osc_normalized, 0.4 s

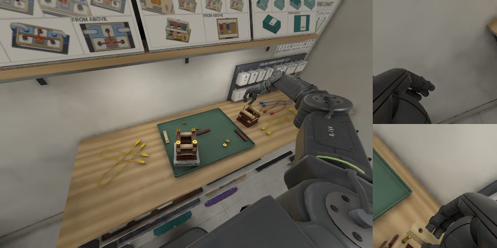R 541 -637 135, 0 1 -100, 99 11 0, 11, tips 13 27 104, 20 51 105, 6 51 105, -9 36 47, -18 35 43. L 401 519 204, 0 0 -100, -97 -26 0, 81, tips 13 10 103, 18 -89 104, 3 -90 105, -11 -90 102, -24 -88 86. Base. Head -25 44. Camera 127 -35 561, 65 -30 -69, -42 -91 0

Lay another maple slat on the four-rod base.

[0.003, 0.001, -0.034, 0.000, 0.000, 0.000, 1.00, 0.000, 0.000, 0.000, 0.000, 0.000, 0.000, 0.000, 0.000, 0.000, 0.000, 0.000, 0.000, 0.000, 0.000, 0.000, 0.000, 0.000, 0.000, 0.000, 0.000, 0.000, -1.00, 0.000, 0.000, 0.000, 0.000, 0.000, 0.000, 0.000, 0.000, 0.000, 0.000, 0.000, 0.000, 0.000, 0.000, 0.000, 0.000, 0.000, 0.000, 0.000, 0.000]
